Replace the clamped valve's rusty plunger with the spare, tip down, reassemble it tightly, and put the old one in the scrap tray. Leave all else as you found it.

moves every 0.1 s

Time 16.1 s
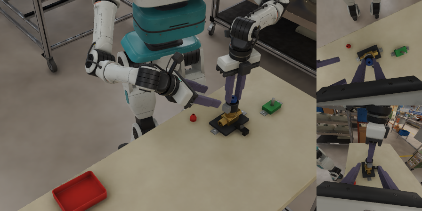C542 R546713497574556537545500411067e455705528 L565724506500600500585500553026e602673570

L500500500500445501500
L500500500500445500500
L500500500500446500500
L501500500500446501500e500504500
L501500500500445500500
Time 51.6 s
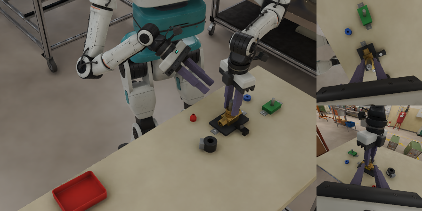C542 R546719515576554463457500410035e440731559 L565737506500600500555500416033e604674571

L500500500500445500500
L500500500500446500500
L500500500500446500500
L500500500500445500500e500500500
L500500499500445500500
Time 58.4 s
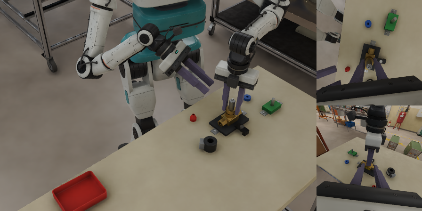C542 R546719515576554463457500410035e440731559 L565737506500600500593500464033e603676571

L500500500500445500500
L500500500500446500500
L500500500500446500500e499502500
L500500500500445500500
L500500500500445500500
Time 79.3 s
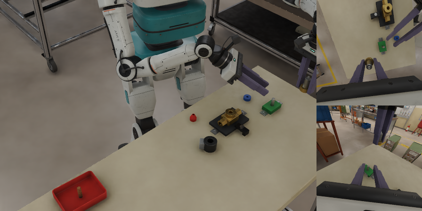C542 R598731526582554483479500402032e477728554 L625718513500600500442500581033e625669585

R499507500
R499502500
hold
hold
R506508499
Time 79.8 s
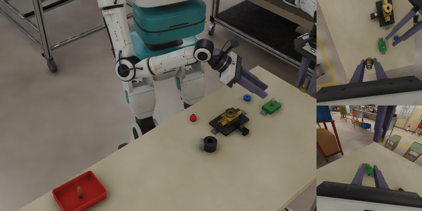C542 R598733525583553483480500402032e476729555 L625718513500600500442500581033e625669585

R513515499500500500497
R516518499
R517516497
R516513497
R512509498
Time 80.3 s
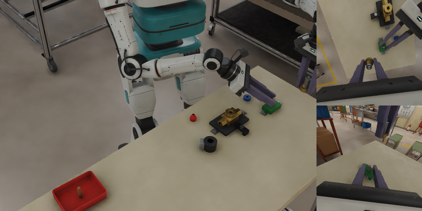C542 R606742524583554483480500402029e482728557 L625718513500600500442500581033e625669585

R507504499
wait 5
R500500500500500500471
hold
hold
hold
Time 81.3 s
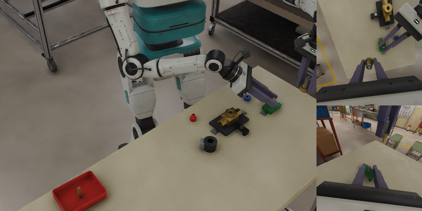C542 R608742524583554483480500402018e483728557 L625718513500600500442500581033e625669585

hold
hold
hold
hold
R500494500
R500485500
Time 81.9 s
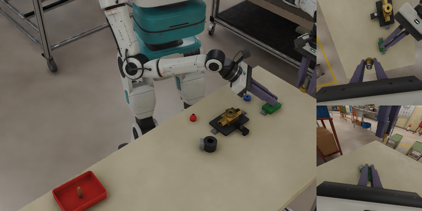C542 R608741524583553483480500402010e483728557 L625718513500600500442500581033e625669585

R498474500
R496466499
R490465495500502501500
R480470490500504501500
R468479485500505500500
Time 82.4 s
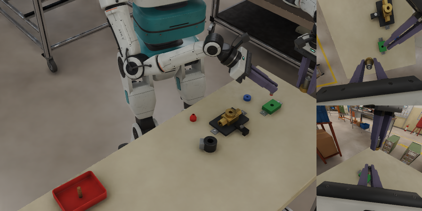C542 R603725522582554480477500403010e484724552 L625718513500600500442500581033e625669585

R459490481500507500500
R455497479500508500500e470510502
R454499478500508500500e469510504
R454501479500508500500
R456502480500508500500
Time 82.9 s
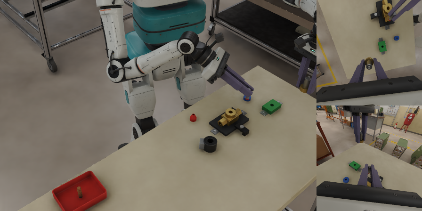C542 R578722511578554469463500407010e467729552 L625718513500600500442500581033e625669585

R465505484500506500500
R478512489500504500500
R489516494
R496517498
R499512500
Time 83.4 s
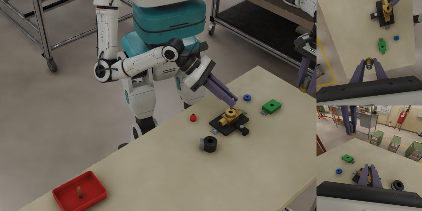C542 R567728505576554464457500410010e457731555 L625718513500600500442500581033e625669585

R500505500
hold
hold
R500501500
R500502501
R499504501
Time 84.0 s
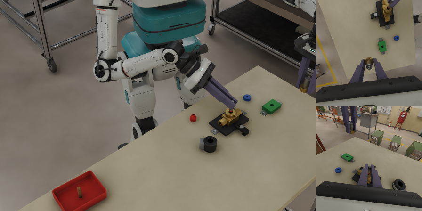C542 R567730505576554464457500410010e456732556 L625718513500600500442500581033e625669585

R499505501
R500506500
R500506500
R500506500
R500505500
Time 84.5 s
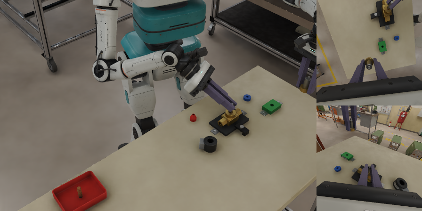C542 R567733506576553464457500410010e455732557 L625718513500600500442500581033e625669585

R500504500
R500503500
hold
hold
R500500500500500500520
hold
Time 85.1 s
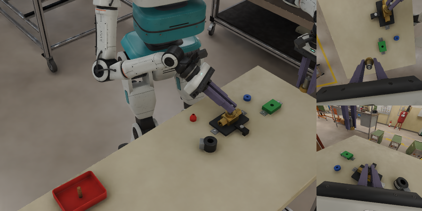C542 R567734506576553464457500410010e455733558 L625718513500600500442500581033e625669585

hold
hold
hold
hold
R499499501 L499499500
R496492502 L490500499
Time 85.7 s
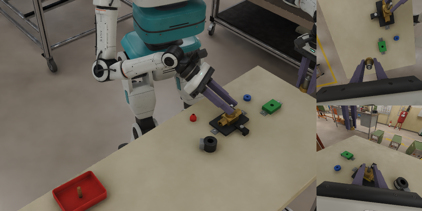C542 R567734506576554464457500410030e455733558 L624718513500600500442500581033e625669585

R490485503500500500505 L477500498500501500500
R481481498 L463500496e493503495
R473482491501499501516 L453501495500502500500e489502490
R470493480501497501500 L447501494500502500500e485502487
R471506470500496501510 L445501495500502500500
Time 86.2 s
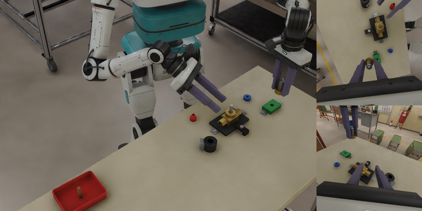C542 R554727500577555466459500409055e446729553 L601718510500600500444500583033e620671581

R471513465500496501500 L445501494500502501500
R471514465500497501508e479489494 L446501494500502501500
R472513467501497501500e483491495 L446501495500502500500
R475512471501497501503 L447502495500502500500
R481508477500498500500 L457507495500502500500
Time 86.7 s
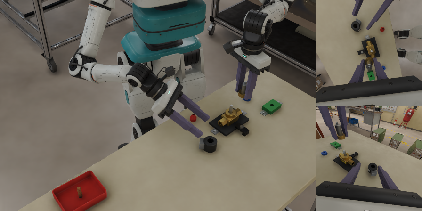C542 R539734482578556472465500406067e436723549 L571720507500600500448500585033e606672572

R487506485 L470514497
R494503493 L485519499
R498501498 L495522499500500501500
R500500500500500501500 L500519500
L500514500
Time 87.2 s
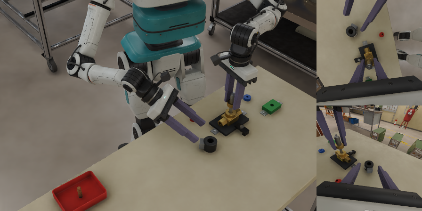C542 R537735479578556472466500406067e434722548 L565729506500600500448500585033e601678570

L500513500e502504502
L500515500e502504502
L501513500
L501509500
L500504500
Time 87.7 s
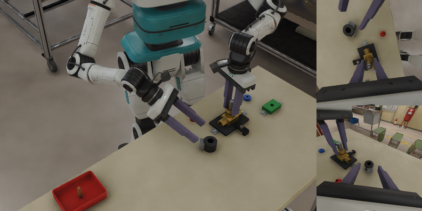C542 R537735480578557472466500406067e434722548 L565736506500600500448500585033e601680571

hold
hold
L500501500500523500500
L500501500500547500500
L501501500500554500500
L501501500500554500500e503493500
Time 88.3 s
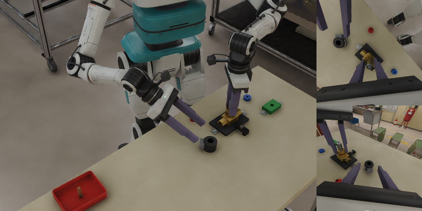C542 R537735480578557472466500406067e434722548 L565736506500600500501500600033e602679571

L501501500500555500500
L500501500500555500500
L500501499500554500500
L500501499500554500500
L500501499500555500500e502495501
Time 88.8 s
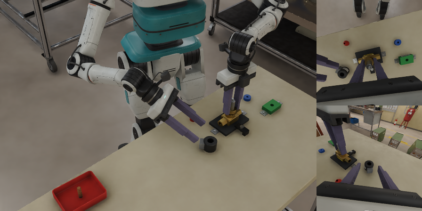C542 R537735480578557472466500406067e434722548 L565736506500600500587500549033e603677571

L500501499500555500500
L500501499500555500500
L500501499500555500500
L500501499500554500500e502496501
L500501499500554500500
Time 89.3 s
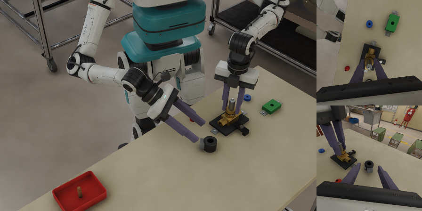C542 R537735480578557472466500406067e434722548 L565736506500600500586500449033e603675571

L500501499500555500500
L500501499500555500500e501496500
L500501499500554500500
L500501500500554500500
L500501500500555500500
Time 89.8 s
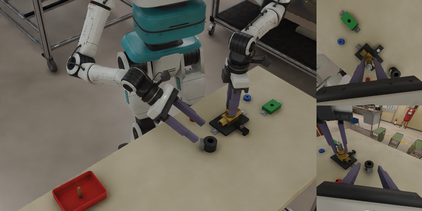C542 R537735480578557472466500406067e434722548 L565737506500600500499500400033e604673571

L500501500500555500500e501496500
L500501500500555500500
L500501500500555500500
L500501500500554500500
L500501500500554500500e500496499
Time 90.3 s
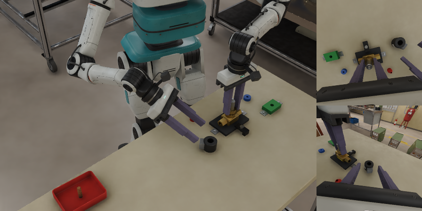C542 R537735480578557472466500406067e434722548 L565737506500600500413500451033e604672571

L500501500500555500500
L500501500500551500500
L500501500500532500500
L500500500500511500510
L500500500500501500509
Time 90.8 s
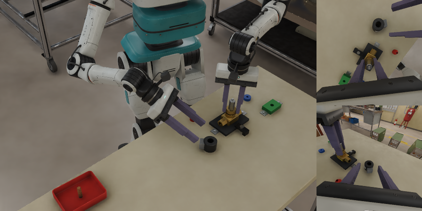C542 R537735480578557472466500406067e434722548 L565737506500600500402500519033e604671571

hold
hold
hold
hold
L500500500500497500500
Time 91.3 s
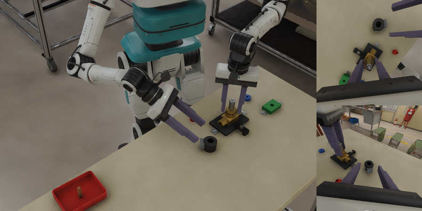C542 R537735480578557472466500406067e434722548 L565737506500600500402500518042e604671571

L500500500500479500500
L500500500500459500500
L500500500500451500500e500499500
L500500500500450500500
L500500500500449500500
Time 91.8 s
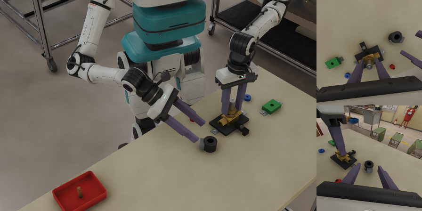C542 R537735479578557472466500406067e434721548 L565737506500600500413500450042e604671571

L500500500500449500500
L500500500500449500500e500501500
L500500501501450500500
L500500500500450500500
L500500500500449500500
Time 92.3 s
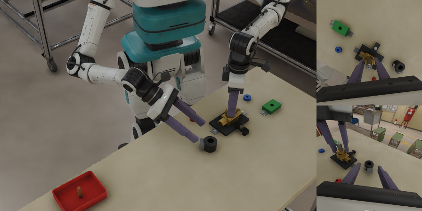C542 R537735480578557472466500406067e434721548 L565737506500600500492500400042e604673571

L500500500500449500500e500501500
L500500500500449500500
L500500500500450500500
L500500500501450500500
L500500500501449500500e498500499
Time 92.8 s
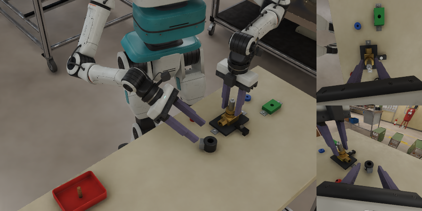C542 R537735480578557472466500406067e434722548 L565737506500600500578500438042e603675571

L500500500500449500500
L501500500500450500500
L500500500500450500500
L499501500500449500500
L500500500500449500500e500502501
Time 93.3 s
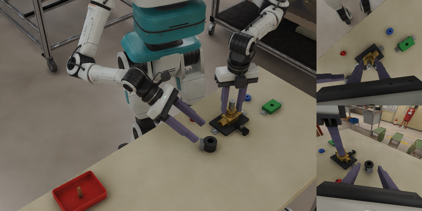C542 R537735480578557472466500406067e434722548 L565737506500600500598500520042e603676571

L500500500500449500500
L500500500500450500500
L500500500500450500500
L500500500500449500500e500503501
L500500500500449500500
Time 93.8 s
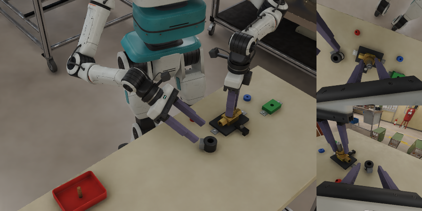C542 R537735480578557472466500406067e434722548 L565737506500600500529500596042e602678571

L500500500500453500500
L500500500500471500500
hold
hold
L500500500500500500480
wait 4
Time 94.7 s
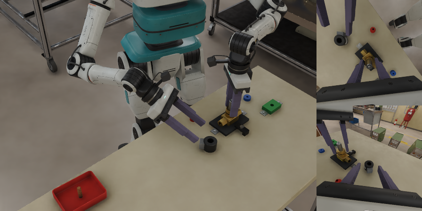C542 R537735480578557472466500406067e434722548 L565737506500600500484500599042e602680571

hold
hold
hold
hold
hold
L500500500500523500500
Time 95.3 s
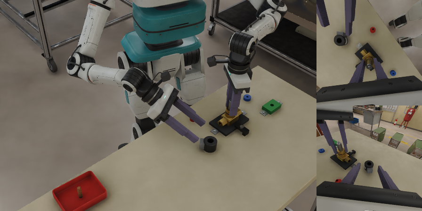C542 R537735480578557472466500406067e434722548 L565737506500600500489500599033e602680571

L500500500500547500500e502495500
L500500500500554500500
L500500500500554500500
L500500500500555500500e503494501
L500500500500555501500
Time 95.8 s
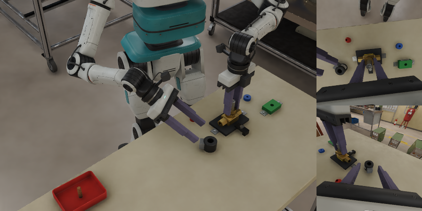C542 R537735479578557472466500406067e434722548 L565737506500600500580500560033e603677571

L500501500500554501500
L500500500500554500500
L500500500500555500500e502495501
L500500500500555500500
L500500500500555500500
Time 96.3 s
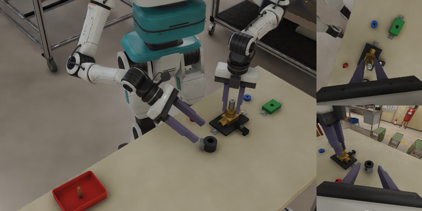C542 R537735480578557472466500406067e434721549 L565737506500600500592500461033e603675571

L500500500500555500500
L501500500500554501500e503496501
L501500500500554501500
L501500500500555500500
L501500500500555500500
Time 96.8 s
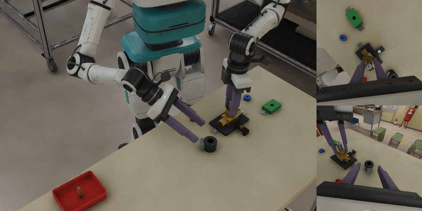C542 R537735480578557472466500406067e434722548 L565737506500600500512500401033e604673571

L501500500500554500500e501496500
L501500500500554500500
L501501500500554500500
L501501500500555500500
L501500500500555500500e502495501
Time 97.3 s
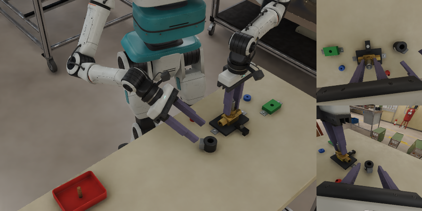C542 R537735480578557472466500406067e434721548 L565737506500600500420500440033e604672571

L501500499500554500500
L501500499500554500500
L500500499500551500510
L500500499500532500500
hold
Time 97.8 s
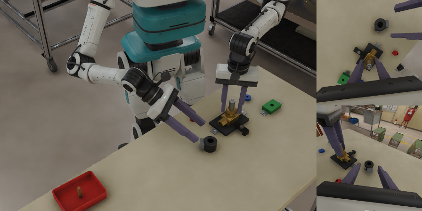C542 R537735480578557472466500406067e434721548 L565737506500600500401500515043e604671571

L500500500
L500500500500496500500
L500500500500477500500e501499501
L499500500500456500500
L500500500500447500500
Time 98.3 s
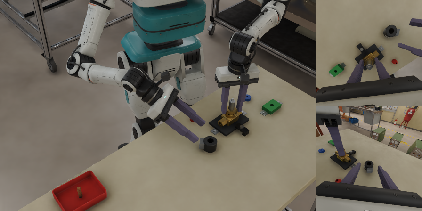C542 R537735480578557472466500406067e434721548 L565737506500600500404500471043e604671571

L500501500500446500500e501502501
L500500500500445500500
L500500500500445500500
L500500500500446500500e500501500
L500500501500446500500
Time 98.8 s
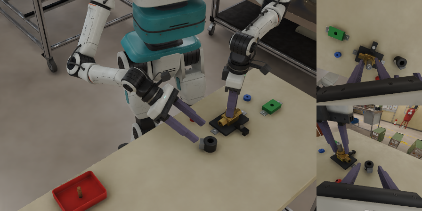C542 R537735480578557472466500406067e434722548 L565737506500600500477499403043e604672571

L500500501500445500500
L500501500501445500500
L500500499501446500500e498499499
L499500500500446500500
L500499500500445500500
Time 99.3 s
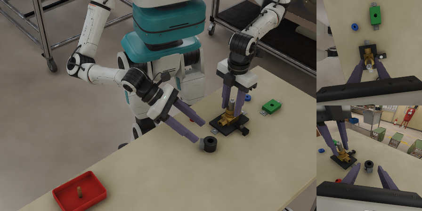C542 R537735480578557472466500406067e434722548 L565737506500600500573500432043e604673571

L500500500500445500500
L500500500500446500500
L500500500501446500500
L500501501501446500500e499500500
L500500500500445500500
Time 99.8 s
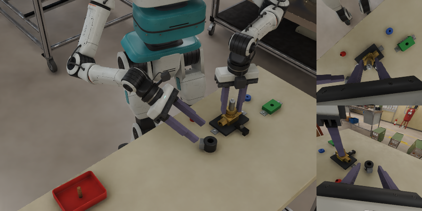C542 R537735479578557472466500406067e434722548 L565737506500600500596500529043e603676571

L500499500500445500500
L500500500500446500500
L500501500500446500500
L500500500500449500500
L500500500500469500500
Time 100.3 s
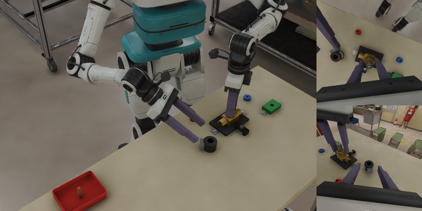C542 R537735480578557472466500406067e434722548 L565737506500600500529500596043e602678571

L500500500500489500500
hold
L500500500500501500479
hold
hold
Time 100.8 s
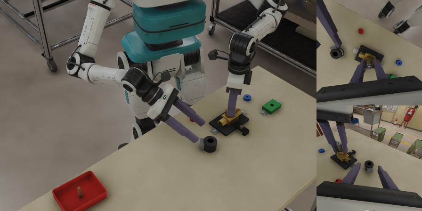C542 R537735480578557472466500406067e434722548 L565737506500600500526500597032e602679571

hold
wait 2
L500500500500523500500e502495500
L500500500500546500500
L500500500500554500500
L500500500500555500500
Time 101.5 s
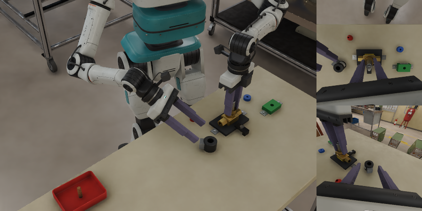C542 R537735480578557472466500406067e434722548 L565737506500600500573500568032e603677571

L500500500500554500500e502495501
L500500500500554500500
L500500500500555500500
L500500500500555500500
L500500500500554500500e503493501
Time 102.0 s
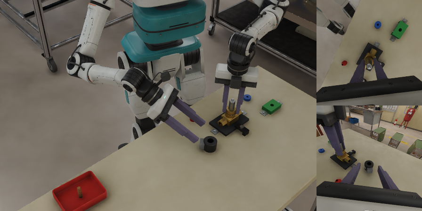C542 R537735479578557472466500406067e434721548 L565737506500600500596500471032e603675571

L500500500500554500500
L501500500500555500500
L501500500500555500500
L501500500500554500500
L501500500500554500500
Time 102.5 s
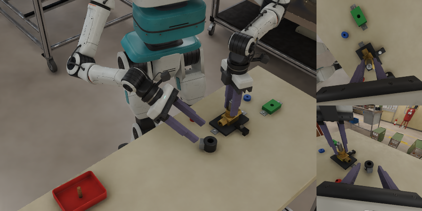C542 R537735480578557472466500406067e434722548 L565737506500600500523500403032e604673571

L501500500500555500500e501496500
L501500500500555500500
L501500500500555500500
L501500500500554500500
L501500499500554500500e500495499
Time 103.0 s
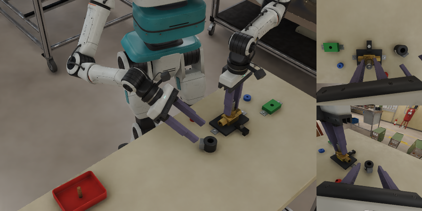C542 R537735480578557472466500406067e434721549 L565737507500600500427500431032e604672571

L501500499500555500500
L501500499500555500500
L501500499500551500510
L500500499500531500500
L500500499500510500500
